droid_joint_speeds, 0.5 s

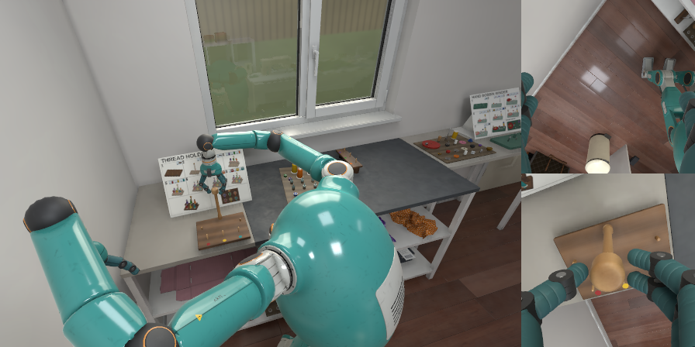R joints 109 42 -66 78 94 -100 -157, 552 -70 193, 0 1 -100, -80 -60 0, 35, tips 0 -27 145, 12 25 147, -12 25 147. L joints 68 129 -29 101 -55 105 -79, 315 484 359, 0 0 -100, 0 -100 0, 126, tips 0 75 145, 12 -74 147, -12 -74 147. Torso joints 430. Base. Camera -195 528 892, 52 -65 -56, -80 -60 -6

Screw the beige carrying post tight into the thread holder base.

[0.00, 0.00, 0.00, 0.00, 0.00, 0.00, 0.12, 0.81, 0.000, 0.011, 0.000, 0.000, -0.013, 0.000, 0.000, -0.014, 0.000, 0.00, 0.00, 0.00, 0.00, 0.00, 0.00, 0.00, 0.00, 0.000, 0.000, 0.000, 0.000, 0.000, 0.000, 0.000, 0.000, 0.000, 0.000, 0.000, 0.000, 0.000]
